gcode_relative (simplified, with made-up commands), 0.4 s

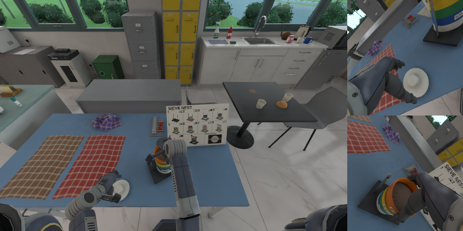R 456 58 973, 0 0 -100, 89 46 0, 96, tips 16 -15 121, 21 105 123, 4 102 126, -12 100 122, -28 100 105. L 316 303 872, 0 0 -100, -100 -1 0, 96, tips 15 10 123, 21 -103 125, 4 -104 125, -13 -105 122, -28 -103 103. Base. Head 0 45. Camera 113 2 1605, 71 0 -71, 0 -100 0

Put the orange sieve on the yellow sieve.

T1 G91 G1 X-0.5 Y0.3 Z-8.6 A0.0 B0.0 C0.0 S88.9
T1 M100 (thumb) -1.2 1.0 0.6
T1 M100 (middle) 0.7 1.2 0.3
